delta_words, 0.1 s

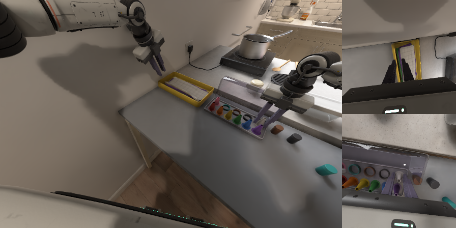R 401 401 312, 0 100 0, 77 1 -64, 28. L -50 283 548, 26 90 35, 59 -43 68, 20. Base. Head 10 48. Camera 425, 0 74 67, 100 0 0

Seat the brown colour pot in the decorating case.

R up 5 open 11 B500500500
